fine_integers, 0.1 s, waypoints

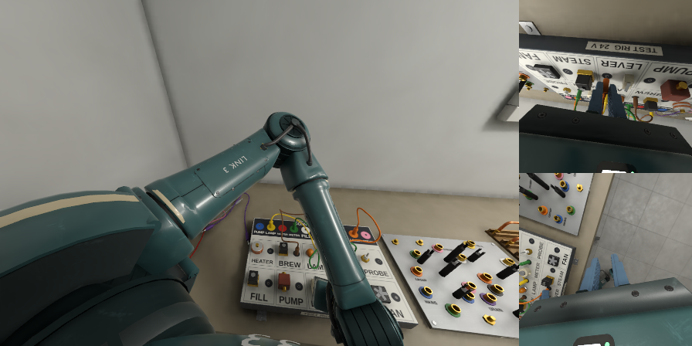R 349 -229 187, 24 -10 -97, -40 -92 -1, 22. L 356 42 72, 55 22 -81, -38 92 -1, 11. Base. Head 40 34. Camera 96 57 537, 63 53 -56, 64 -76 0
34920,-22851,18667,30030,-6261,3981,2169,35629,4165,7238,-4911,24699,1486,1069,0,0,0,7004,5996

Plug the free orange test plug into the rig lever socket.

35063,-22908,18649,30030,-6261,3978,2168,35629,4165,6838,-5092,24741,1454,0,14,32,3,6966,5996
